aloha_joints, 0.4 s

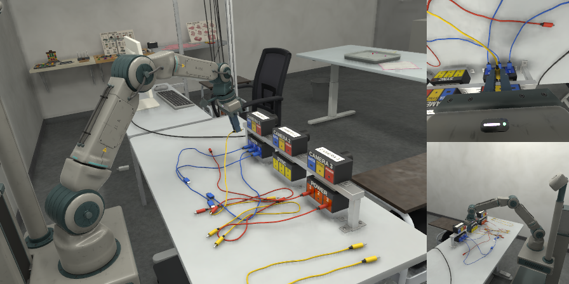R joints -28 35 -1 73 -7 59 29, 643 271 149, 24 -1 -97, 0 100 -1, 10. Torso joints 344. Base. Camera 166 -804 609, 30 87 -40, 93 -37 -9
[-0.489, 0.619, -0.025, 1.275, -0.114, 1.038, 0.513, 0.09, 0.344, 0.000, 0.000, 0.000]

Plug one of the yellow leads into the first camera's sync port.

[-0.465, 0.711, -0.021, 1.138, -0.106, 1.074, 0.485, 0.00, 0.344, 0.000, 0.000, 0.000]
